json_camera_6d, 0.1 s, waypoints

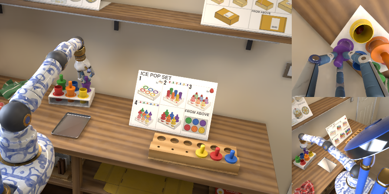R -353 -103 1860, 7 75 66, -99 10 -1, 14, tips 0 -17 146, 14 7 145, -12 5 146. Base. Camera 957, 8 -87 -48
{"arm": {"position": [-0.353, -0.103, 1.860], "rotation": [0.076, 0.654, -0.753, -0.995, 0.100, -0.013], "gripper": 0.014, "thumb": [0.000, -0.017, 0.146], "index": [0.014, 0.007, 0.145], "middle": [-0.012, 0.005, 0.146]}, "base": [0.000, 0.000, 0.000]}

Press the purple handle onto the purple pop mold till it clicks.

{"arm": {"position": [-0.354, -0.097, 1.863], "rotation": [0.075, 0.660, -0.748, -0.995, 0.097, -0.013], "gripper": 0.018, "thumb": [0.000, -0.019, 0.146], "index": [0.015, 0.007, 0.145], "middle": [-0.013, 0.005, 0.145]}, "base": [0.000, 0.000, 0.000]}
